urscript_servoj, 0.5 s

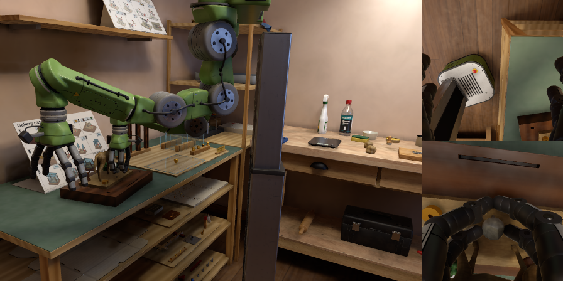R joints -23 8 8 94 124 142 59, 456 -41 912, 1 -1 -100, 4 100 -1, 0, tips 18 -6 146, 18 7 146, -18 20 147, -18 -19 146. L joints 35 -9 77 45 120 148 -119, 440 450 1046, 0 0 -100, 92 -39 0, 126, tips 18 74 147, 18 -74 147, -18 -74 147, -18 74 147. Torso joints 824. Base. Camera -18 1244 1356, 8 -97 -23, -99 -10 4
servoj([-0.4005, 0.1408, 0.1419, 1.6419, 2.1628, 2.4813, 1.0333]) # right
rq_move(255) # right
set_thumb([0.018, -0.006, 0.146]) # right
set_index([0.018, 0.007, 0.146]) # right
set_middle([-0.018, 0.020, 0.147]) # right
set_ring([-0.018, -0.019, 0.146]) # right
servoj([0.6131, -0.1606, 1.3455, 0.7821, 2.0868, 2.5892, -2.0727]) # left
rq_move(0) # left
set_thumb([0.018, 0.074, 0.147]) # left
set_index([0.018, -0.074, 0.147]) # left
set_middle([-0.018, -0.074, 0.147]) # left
set_ring([-0.018, 0.074, 0.147]) # left
set_torso([0.824])
set_base([0.000, 0.000, 0.0000])

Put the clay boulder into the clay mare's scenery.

servoj([-0.3973, 0.1478, 0.1290, 1.6300, 2.1849, 2.4603, 1.0482]) # right
set_thumb([0.018, -0.003, 0.145]) # right
set_index([0.018, 0.004, 0.145]) # right
set_middle([-0.018, 0.016, 0.146]) # right
set_ring([-0.018, -0.015, 0.146]) # right
set_base([0.000, 0.000, 0.0002])
